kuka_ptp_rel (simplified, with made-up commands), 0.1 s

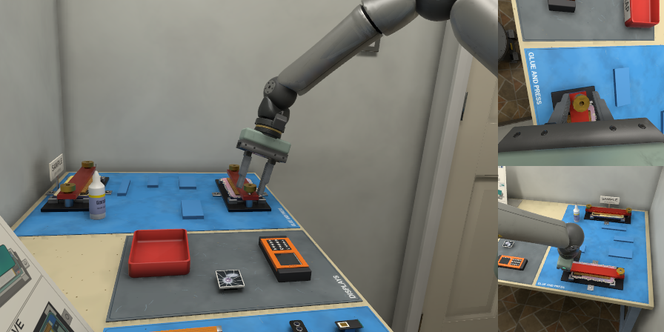R joints 39 43 -6 87 33 51 25, 534 -357 57, 30 21 -93, 95 -3 30, 40. Torso joints 463. Base. Camera 729 413 299, -23 -94 -24, -97 22 6

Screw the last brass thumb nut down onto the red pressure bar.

PTP_REL {A1 -1.15, A2 0.45, A3 -0.07, A4 -1.63, A5 -4.67, A6 1.29, A7 -5.20}
GRIP(39.6)
